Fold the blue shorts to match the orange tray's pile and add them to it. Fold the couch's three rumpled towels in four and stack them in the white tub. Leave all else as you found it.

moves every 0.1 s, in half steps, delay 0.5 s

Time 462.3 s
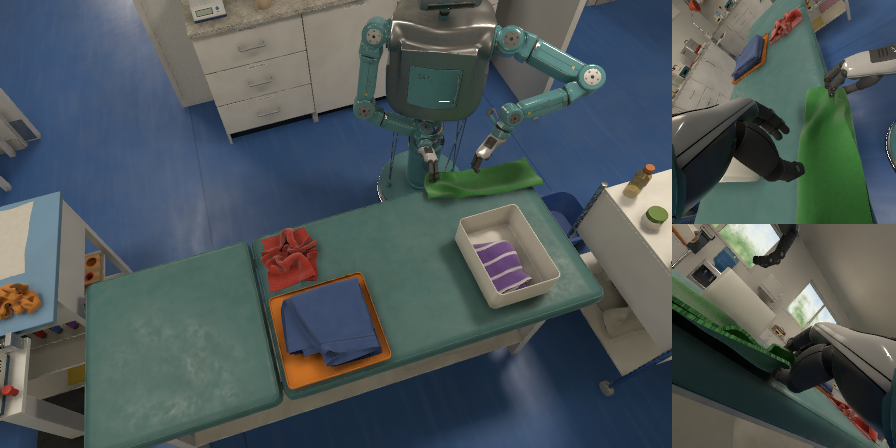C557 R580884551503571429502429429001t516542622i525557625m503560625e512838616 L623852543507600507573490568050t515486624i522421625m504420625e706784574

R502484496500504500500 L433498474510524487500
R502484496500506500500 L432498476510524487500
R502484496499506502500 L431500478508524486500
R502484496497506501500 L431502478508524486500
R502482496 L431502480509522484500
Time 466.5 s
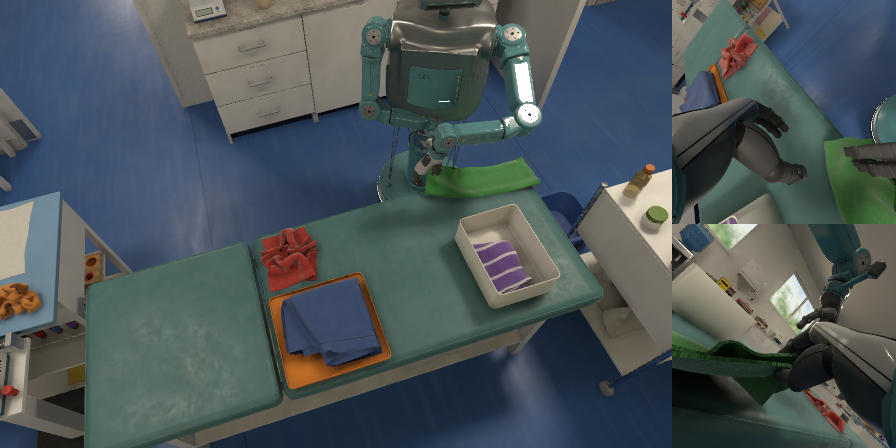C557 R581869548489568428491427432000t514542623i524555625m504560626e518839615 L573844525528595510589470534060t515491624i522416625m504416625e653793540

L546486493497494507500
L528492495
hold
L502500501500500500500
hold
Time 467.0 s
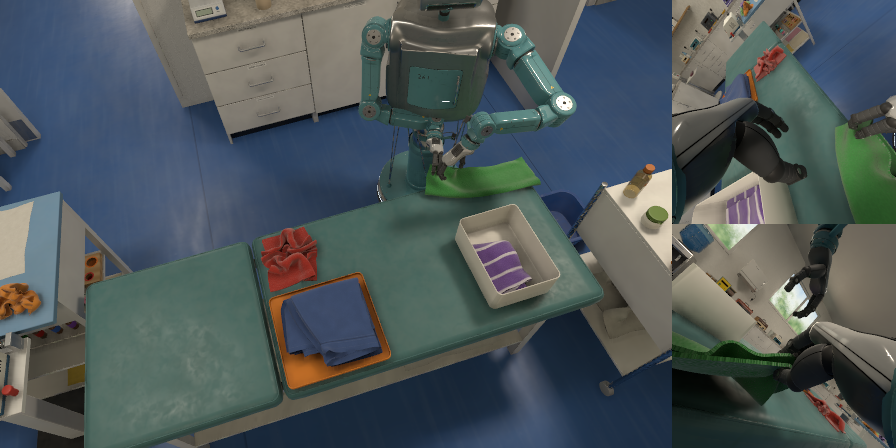C557 R581868548489568428491427432000t514542623i524555625m504560626e518839615 L592834521511599505590488542060t515491624i522416625m504416625e678789547

L500500500
L498500499
R495500496 L493500495502502501500 B498500502
R490500492500502500500 L487500490 B496500506
R485498489500504500500 L482500486500504500500 B494500509
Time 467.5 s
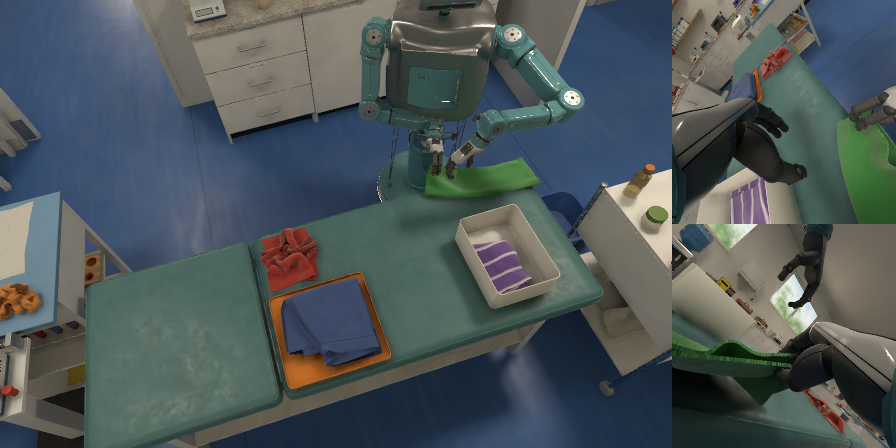C557 R581869548489568428491427432000t514542623i524555625m504560626e518839615 L595833521509599504589490544060t515491624i522416625m504416625e682788549

R480498485500506500500 L475500483498506499500 B491500512
R474500478500506500500 L468500478500506500500 B489500515
R471500477500508500500 L463498474500508500500 B488500517
R469500476500508500500 L460500470499508502500 B487500519
R466500473500508500500 L457500469499508502500 B486500520
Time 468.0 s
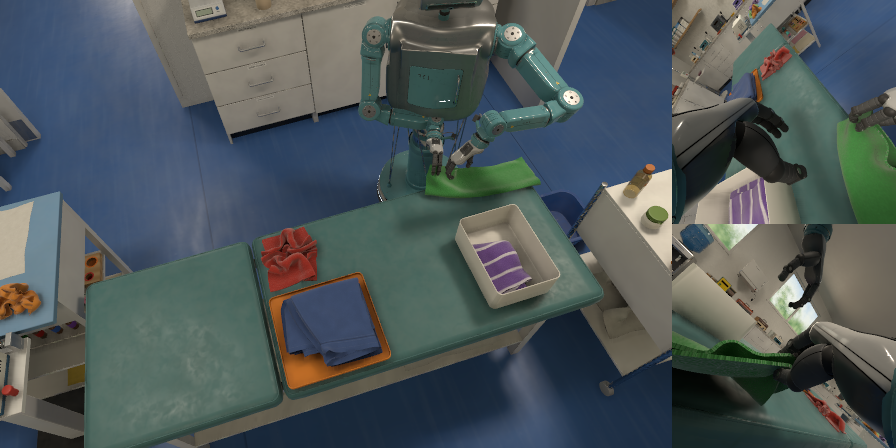C557 R581868548489568428491427432000t514542623i524555625m504560626e518839615 L595833520509599505589490544060t515491624i522416625m504416625e681788550

R464500472500508500500 L455500468500508500500 B485500521
R464500472500508500500 L455500468498508499500 B485500521
R466500473500510500500 L457500469498508499500 B485500521
R468500473500508500500e488492486 L458500471500508500500 B486500520
R469500476499508502500 L461500473500508500500 B487500519
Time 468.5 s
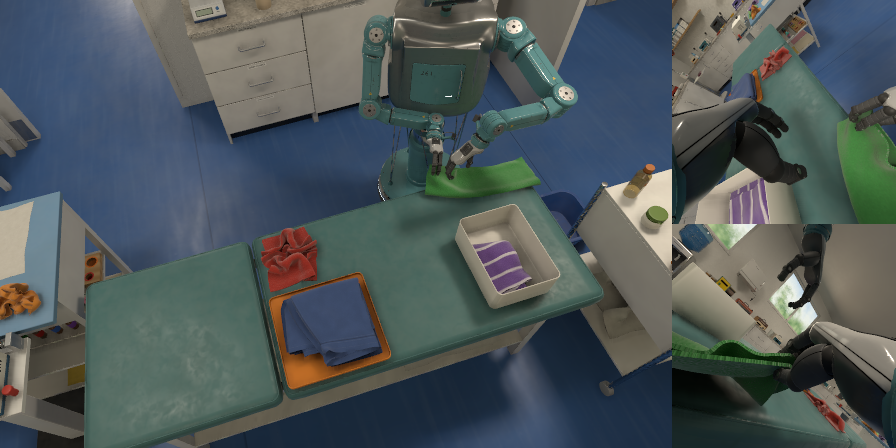C557 R581868548489569428490427432000t514542623i524555625m504560626e518838616 L595833520509600505590490543060t515491624i522416625m504416625e678789558

R472500479499506502500 L465500475497508501500 B488500517
R477500482500506500500 L470500479497506501500 B490500514
R482498486 L476500484500504500500 B492500511
R488500488500504500500 L484500487 B495500508
R492500492 L490500492500502500500 B497500504
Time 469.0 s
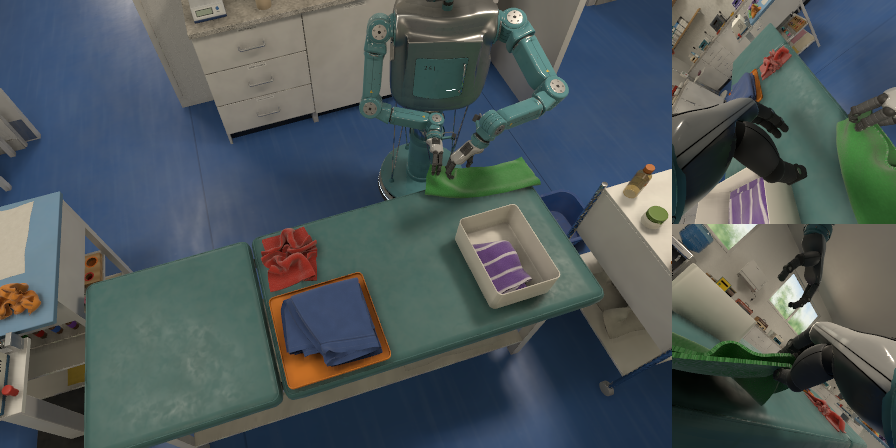C557 R581868548489568428491427432000t514542623i524555625m504560626e519837616 L595833521509599505589489543060t515491624i522416625m504416625e672788567

hold
hold
hold
hold
hold
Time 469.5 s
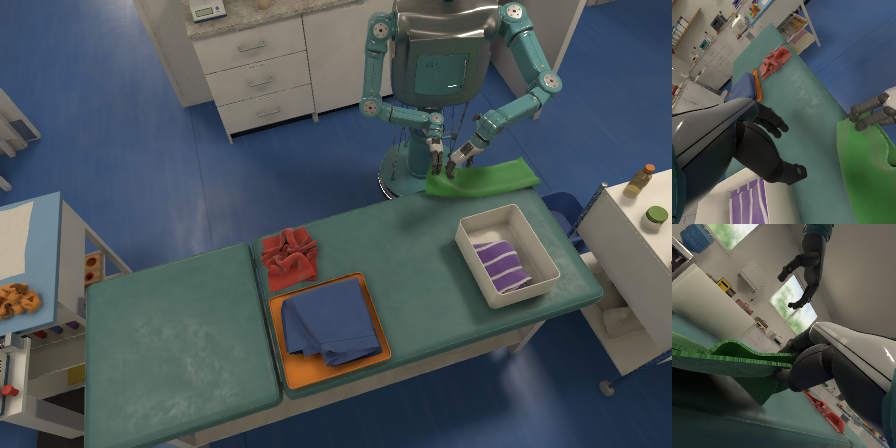C557 R581868548489568428491427432000t514542623i524555625m504560626e519836616 L595833521509599505589490543060t515491624i522416625m504416625e669788571

R504496500498498506500 L504496502
R511490500494496510500 L507492503
R517484501489494517500 L513488505499502502500
R521480502487492521500 L517486507
R522480500485492524500 L518486508499504502500
R522480500485492524500 L519484506
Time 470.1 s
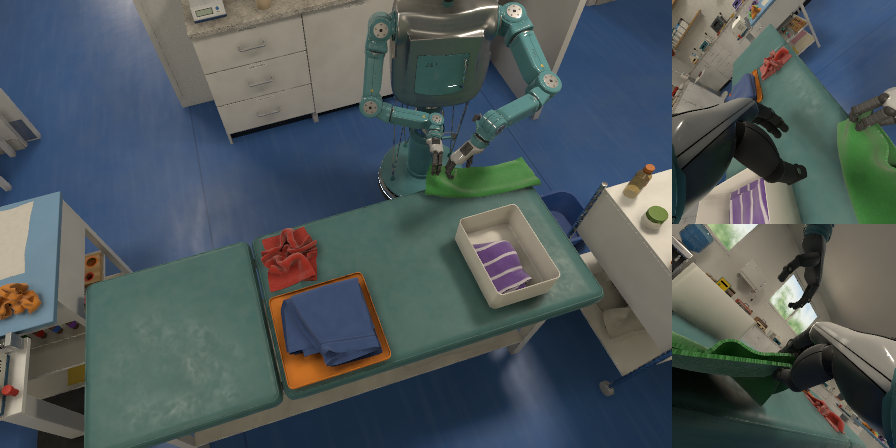C557 R581868548488568427492426433000t514542623i524555625m504560626e519836616 L595833521509599504590490543060t515491624i522416625m504416625e669788571

R523482501485492524500 L518486508499502502500
R523482501485490524500 L518486508499502502500
R523482501485490524500 L518488510
R523484501485490524500 L518488508500502500500
R524486504486490522500t504527487 L516488509499504502500
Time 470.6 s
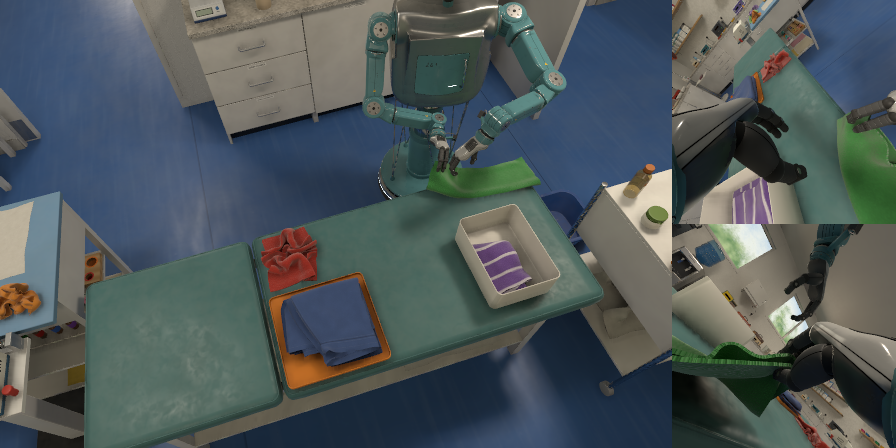C557 R586863548482556419511419442000t514542623i524555625m504559626e522836614 L599829522508600503591491541060t515491624i522416625m504416625e674787573

R523486501488488523500 L518490510499504502500
R523486501490486524500e500490478 L518490510
R523486501492486525500 L518490510499502502500
R523486501493486523500m500486493 L516490509499504502500
R523486501494484524500 L517492511499504502500
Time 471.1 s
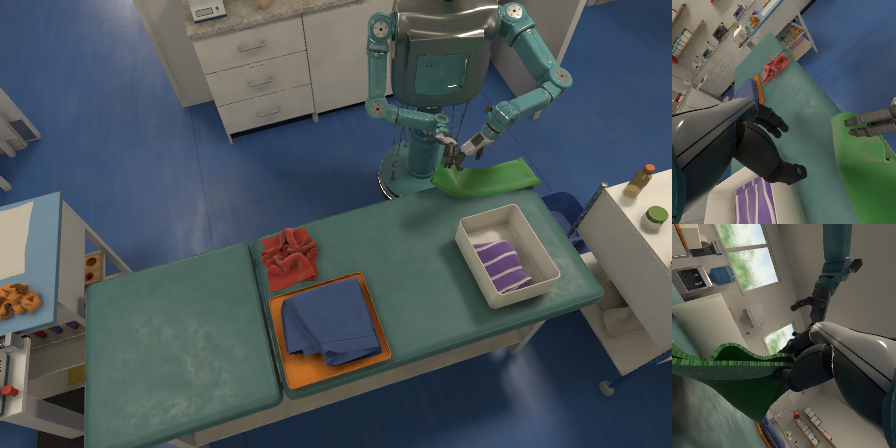C557 R592858548479540411533417454000t515542623i524555625m504559626e525835611 L604826524507600502592493539060t515491624i522416625m504416625e679786574

R523486501494484526500i495479490 L515490511501504503500
R525488502494484526500 L517492511501504503500
R525488502494484524500 L517494511
R525488502494484524500 L516494513499502502500
R523490501493484523500 L514494512499504502500
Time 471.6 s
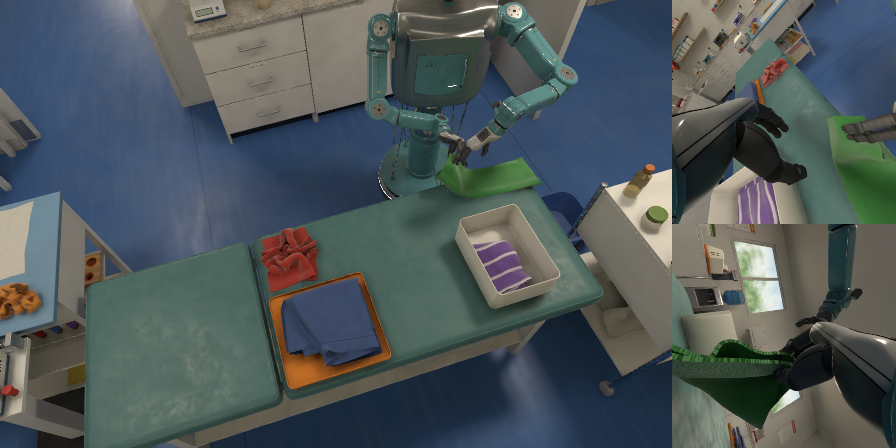C557 R599854548483529406556424466000t515543623i525556626m503559626e524832606 L608823527505600501593495537060t515491624i522416625m504416625e684786577

R523492503493484523500 L514496512
R523492503494486526500e495482476 L517498511500504500500
R523492503497486527500 L516500513499504502500
R523492501500486526500 L516500513
R521492502500486526500 L514500514499502502500
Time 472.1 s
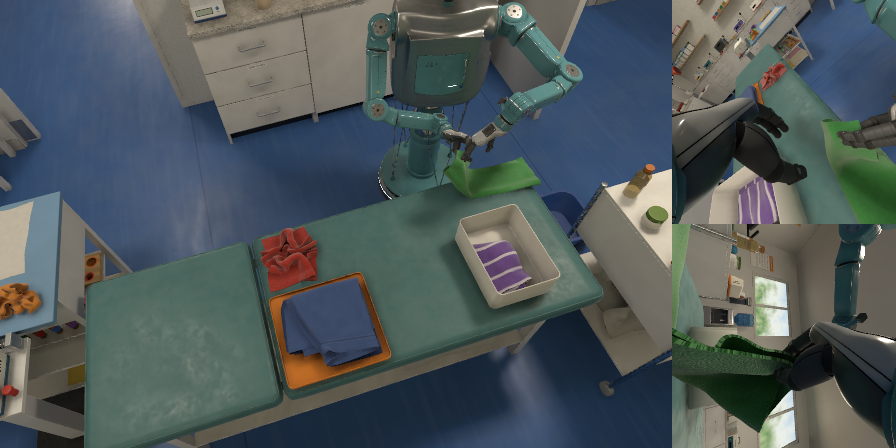C557 R606850549491521403575437480000t514543622i522556626m502559626e522829602 L612821530503600501594497534060t515491624i522416625m504416625e689786580

R522492505500486526500 L514500514499504502500
R522492505500488526500 L514502514
R522494505500488526500 L514502514501502503500
R520494504500486526500 L514502514501502503500
R518496503501488524500 L512502514
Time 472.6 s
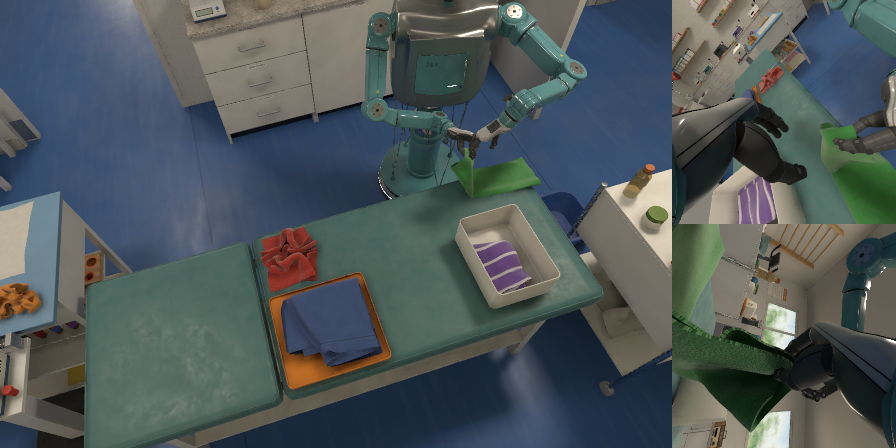C557 R612848549499517401590456492000t514543623i522557626m502558626e521825596 L617821534502600500595498531060t515491624i522416625m504416625e694786583

R514496502500490520500e507480477 L511502511500502500500
R512498503500492515500 L510502508500504500500
R508498501500494511500 L506502507
R504498502501498507500i498477489 L503500503
hold
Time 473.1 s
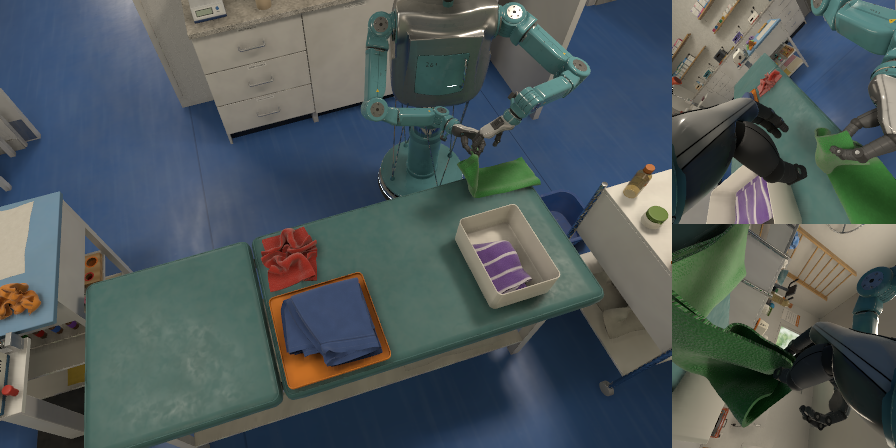C557 R617846550506517402598478502000t515543623i522557626m502558626e521821591 L620822537500600500596500529060t515491624i522416625m504416625e698787586

L500500500
hold
hold
L497500501500506500500t500505500i499495500m500495500
L497500503499512497500t500510500i499489500m500490500
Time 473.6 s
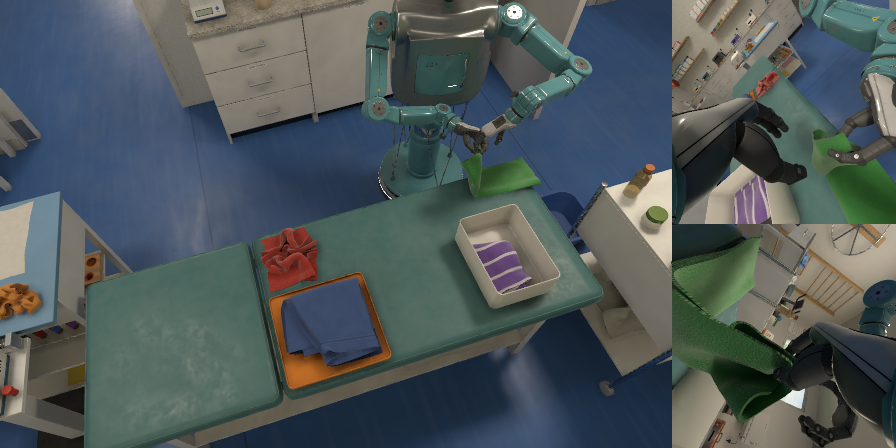C557 R619846551508518402599487506000t515543623i521557626m502558626e522818589 L621822539500600500596500528060t515491624i522416625m504416625e699787588

L494500504500518496500t500515500i500487500m500485500
L493502506500522496500t500514500i500487500m500486500
L491504507500526496500
L492506508500526494500i500496500
L492506508500526494500t500501500
L492508508499526493500e483492484
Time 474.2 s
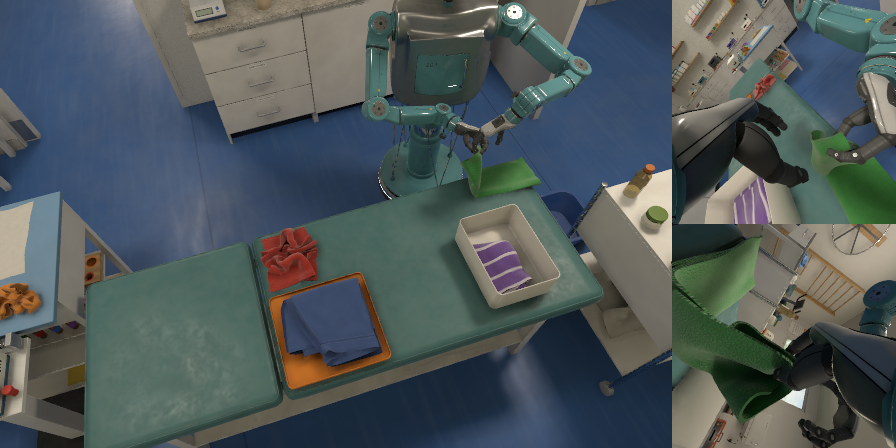C557 R619846551508518402599487506000t514543623i521557626m502558626e522818589 L621822539502600500598498520079t515500624i521406626m504406626e698787586

L492508508498526495500
L493508506500526496500
L493510506500526494500
L491512505500526494500
L493514506500526494500
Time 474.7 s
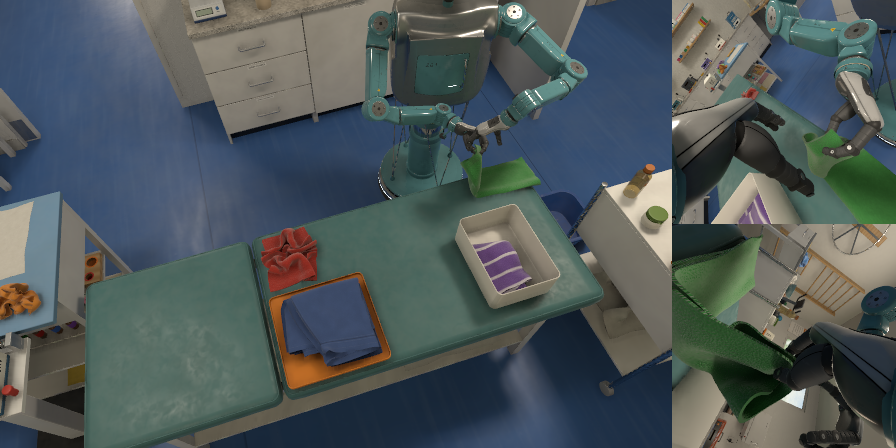C557 R619846551508518402599487506000t514543623i521557626m502558626e522818589 L619823541507600498600493497096t515509624i521399626m504397625e693786583

L495514507500526496500
L495514507498526495500
L493516506499524493500
L493524506499520493500
L493532506497514492500
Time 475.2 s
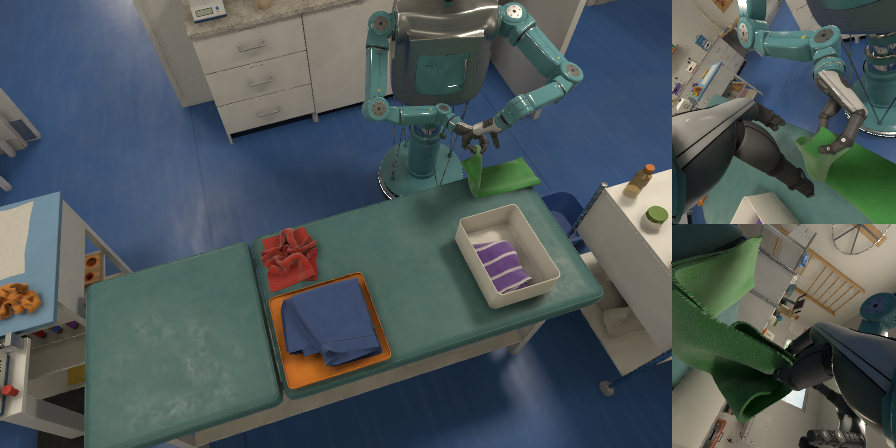C557 R619846551508518402599487506000t514543623i521557626m502558626e522818589 L617826543511599496596488473096t515509624i521399626m504397625e688787579

L496542505495512491500
L496544505495510491500
L497546503496506494500
L499542502499504497500
L500536500499502497500
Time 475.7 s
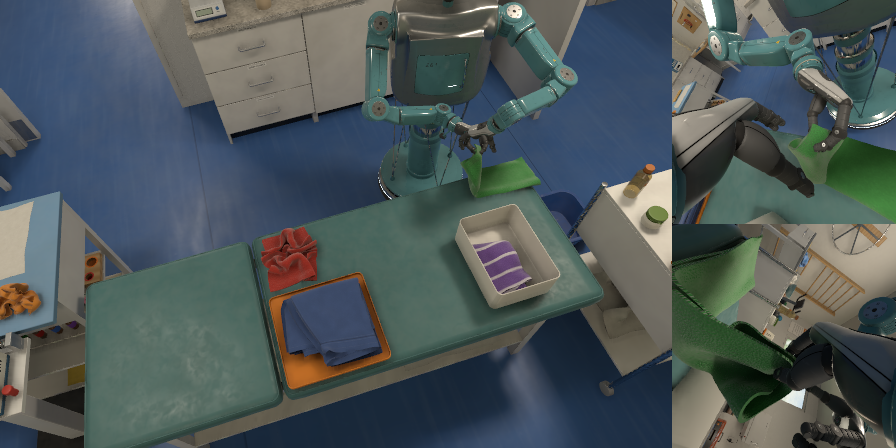C557 R619846551508518402599487506000t514543623i521557626m502558626e522818589 L616832544516598492588482455096t515509624i521399626m504397625e683788577

L501530498
L500524500
L500518500
hold
hold
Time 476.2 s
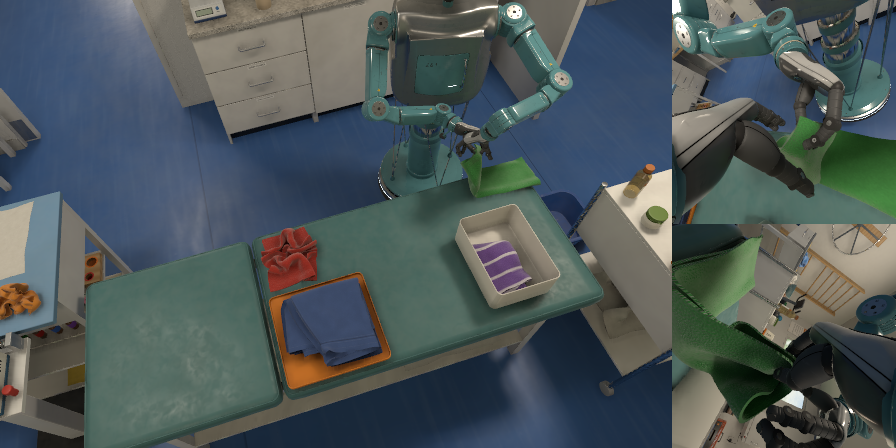C557 R619846551508518402599487506000t514543623i521557626m502558626e522818589 L615843545520597488584477451096t515509624i521399626m504397625e681792577

L500500500
hold
hold
L503506497499500497500t500498501
L504510495499496497500t500493502i500501500m500502500
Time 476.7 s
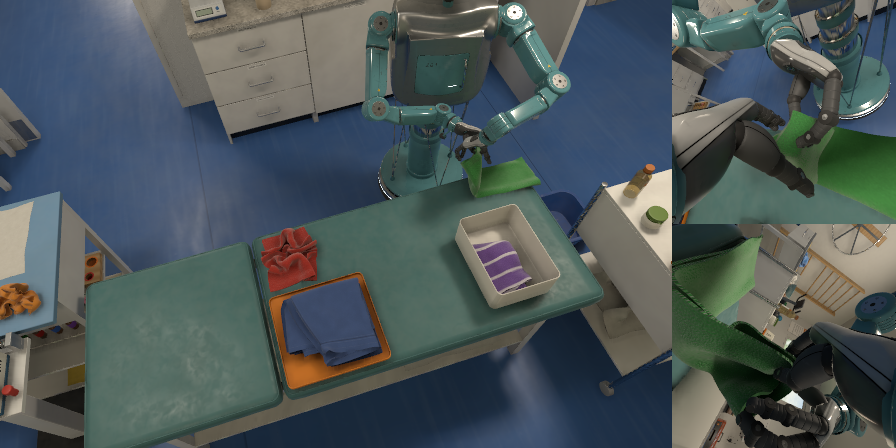C557 R619846551508518402599487506000t514543623i521557626m502558626e522818589 L615847544520597488584476451096t515509624i521399626m504397625e680794578

L504510495499494497500t500497501m500504500
L506510496499494497500t500493501i500501500m500502500
L506508496499494497500t500502499i500495499m500501500
L504504495500492500500t500499499i500499498m500505500
L505502493500492500500t500500499i500502498
L505500493500492500500t500497500i500507499m500505500e504492500
L504500495500492500500t500496500i500502500m500505500
L504500495500492500500t500496500i500504500m500505500
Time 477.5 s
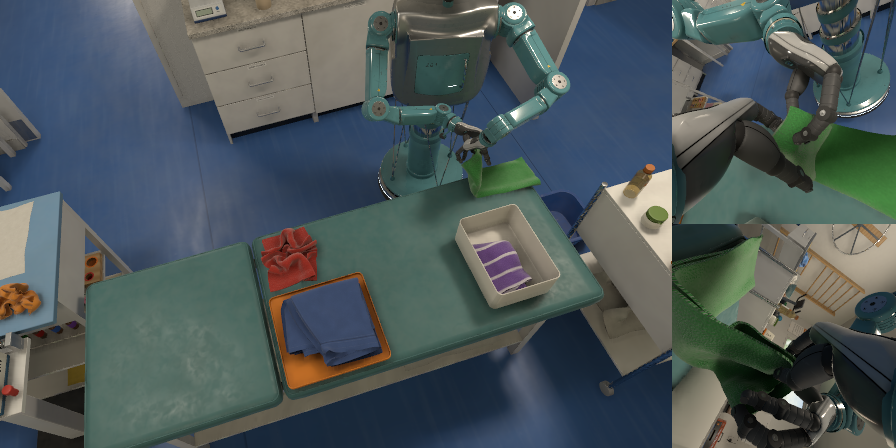C557 R619846551508518402599487506000t514543623i521557626m502558626e522818589 L617849543523597488585474454085t515502626i521405627m504400625e680794578

L504502495500492500500t500496500m500505500
L505502493500492500500t499497500m500505500
L506502496499492502500t499496500i500504500m500504500
L505500498499494502500i500504500m500505500
L503498497500494500500t500497500i500504500
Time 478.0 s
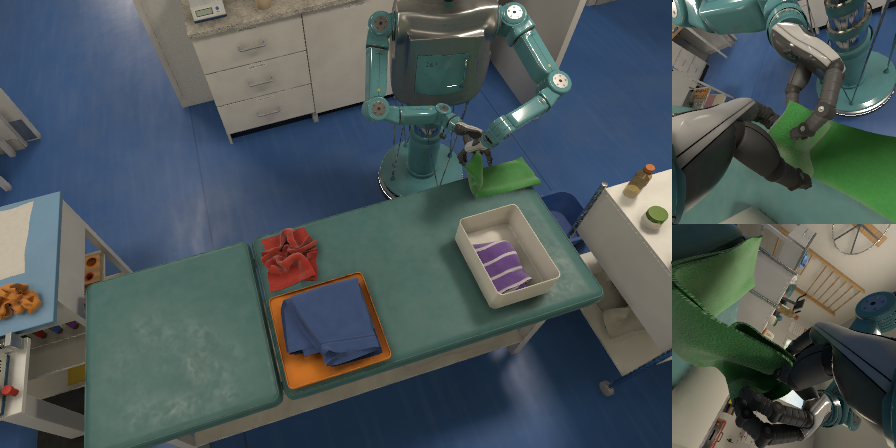C557 R619846551508518402599487506000t514543623i521557626m502558626e522818589 L618850542524597490588474461078t516500625i521407626m504407625e681794578

L503498497500494500500t500497500i500504500m500505500
L503498497501492503500t500497500i500504500
L503500497501492503500t500497500i500505500m500505500
L503500497501492503500t500496500m500503500
L505500498499492502500i501505500m500504500
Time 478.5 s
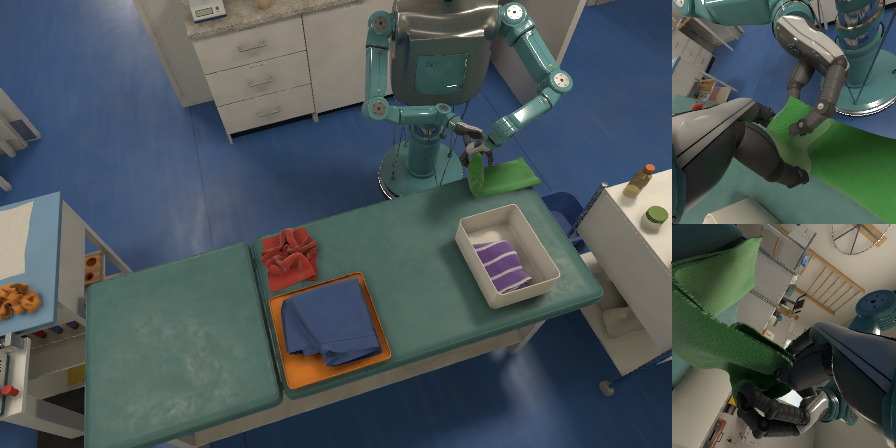C557 R619846551508518402599487506000t514543623i521557626m502558626e522818589 L619850541524597491591474467066t515495625i521414625m504414625e683794579

L505500498499492502500t500496500
L505498498501490503500t500496500i500505500m500504500
L503498497501488503500t500496500i500503500
L503500497500488504500t500496500i500504500m500505500
L503500497500488504500t500496500
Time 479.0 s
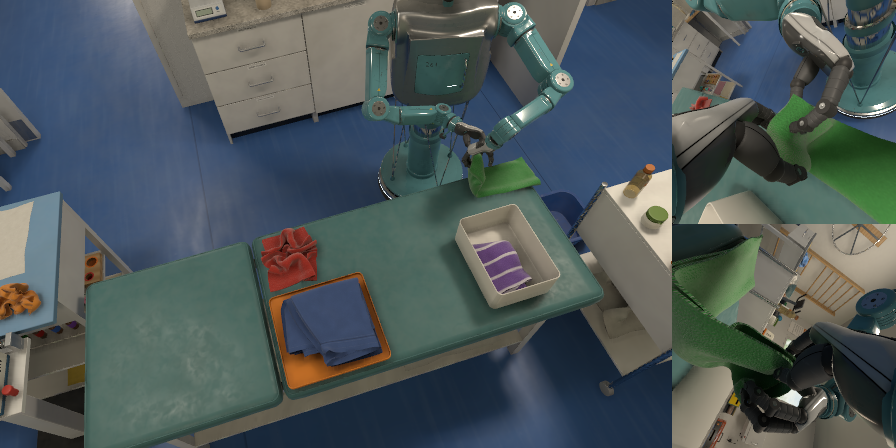C557 R619846551508518402599487506000t514543623i521557626m502558626e522818589 L620850540523597493593476473056t515491625i521420625m504420626e684794580

L505500498501488503500t500495500i500504500m500505500
L504498500501490503500t500495500
L503498499501492503500t500495500i500504500m500504500
L501496498499492502500t500495500i500503500
L501496498499492502500t500495500i500505500m500504500
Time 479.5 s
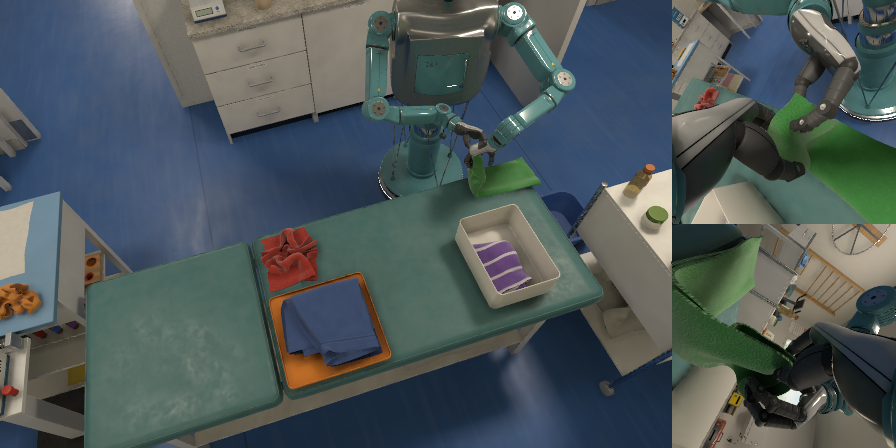C557 R619846551508518402599487506000t514543623i521557626m502558626e522818589 L621849540521598496596479482044t515485625i521426626m504426626e686795581

L503498499500490504500t500494500
L503498499500490504500t500494499i500504499m500502499
L503498499500488504500t501485496i499510497m500506498
L503496499500488504500t500496500i500504500m500505500
L503498499500486504500t500498501
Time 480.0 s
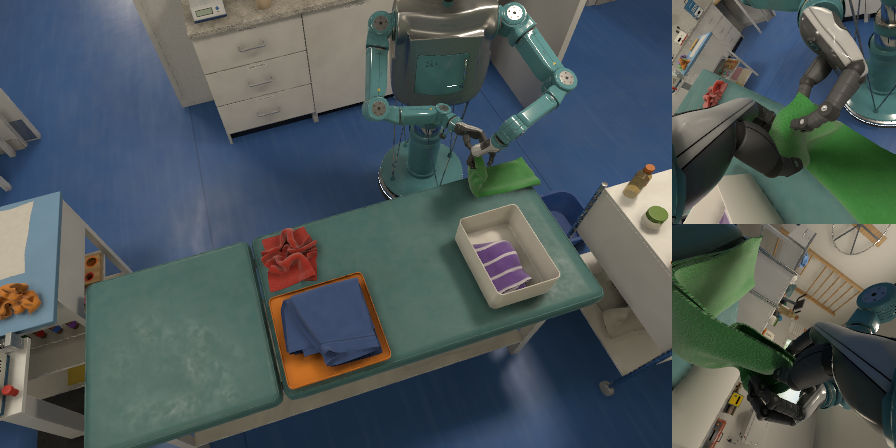C557 R619846551508518402599487506000t514543623i521557626m502558626e522818589 L622849539519598498598481490033t515479625i521431626m504431626e688795582

L503498499500484506500t500499500i500499500m500500501
L504498500500482506500t501486495i500509497m500504498
L503496499500482506500t502481493i499512496m500507497
L503498499498488504500t501488496i500508498m500505498
L500500500499496502500t501493498i500504499m500503499
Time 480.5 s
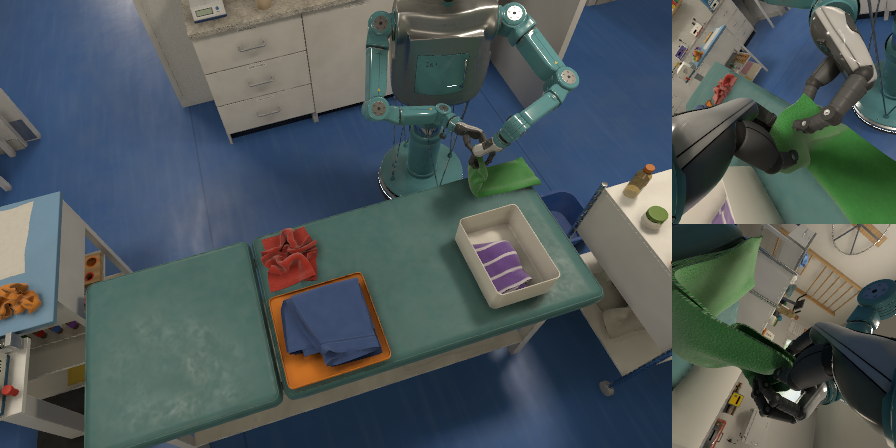C557 R619846551508518402599487506000t514543623i521557626m502558626e522818589 L622848539515599500599485501014t515467623i521439625m504438625e691795585

L500500500t501495499i500503499m500501500
Lt501498500i500502500
Lt500499500i500501500
Lt500501500i500500501m500501500
Lt500501500
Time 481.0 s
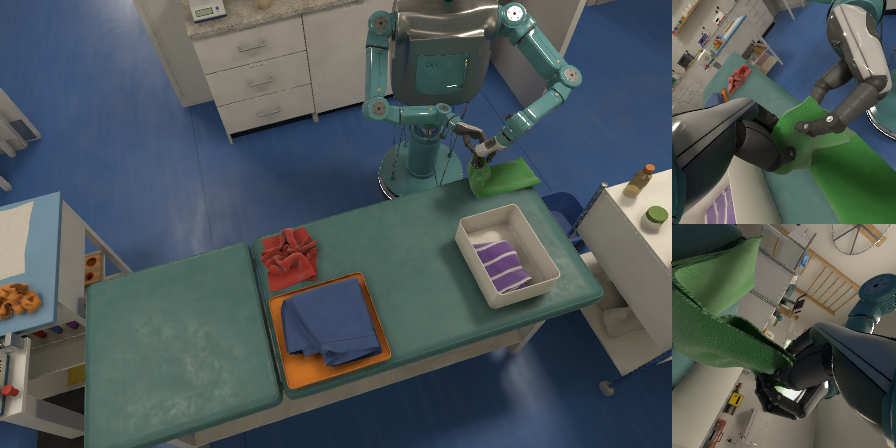C557 R619846551508518402599487506000t514543623i521557626m502558626e522818589 L623848539511599501598489514005t515462622i521443624m504441624e694796587

Li500499500
Lt500501501m500500501
Lt500501501
hold
hold
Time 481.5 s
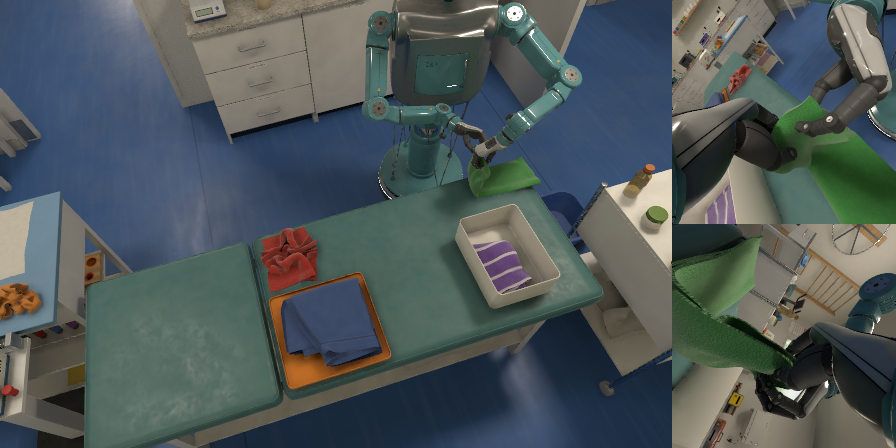C557 R619846551508518402599487506000t514543623i521557626m502558626e522818589 L623848539510599501598489514008t515464623i521442625m504440625e694796587

hold
hold
L501504503498494504500
L501506503499488508500i500500501m500502500
L501508503499488508500t500497499i499500500m500502499
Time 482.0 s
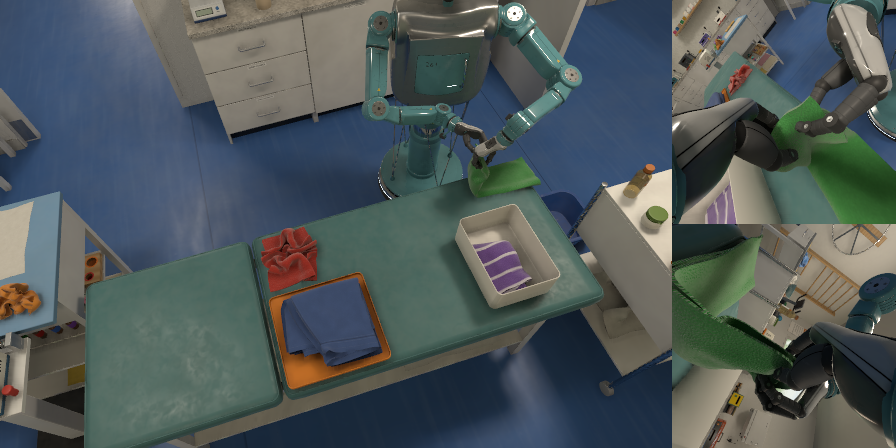C557 R619846551508518402599487506000t514543623i521557626m502558626e522818589 L623848539510599501599489514011t515466624i521441625m504440626e694796587

L501508503499490508500t501489497i499505498m500505498
L499506502499492508500t502479492i499512495m501508496
L502504501498492506500t504471487i499518492m501510495
Lt504473487
hold
R500500500 Lm500510496
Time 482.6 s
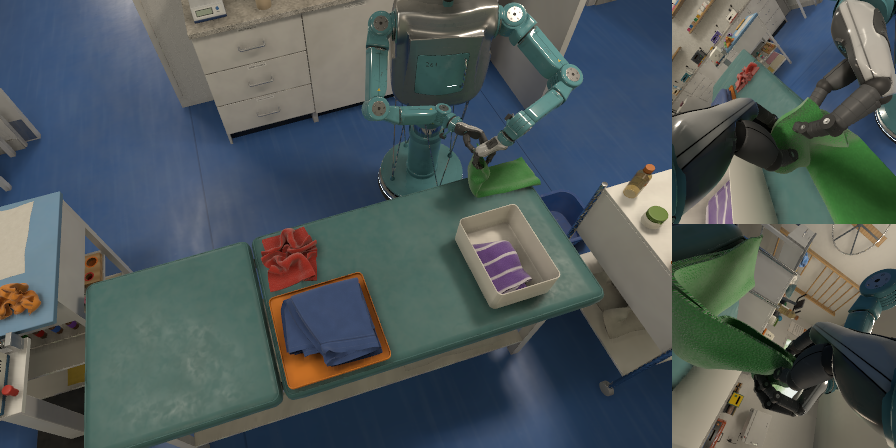C557 R619846551508518402599487506000t514543623i521557626m502558626e522818589 L623849540505600501598495521007t515464624i521442625m504442625e696797590

hold
Li500518493
Lt504473487
Lm501510495
Li502518492m501510495
Rt504525487i499478490m503488494
R501500503498500499500t503515493i499485493m502493496
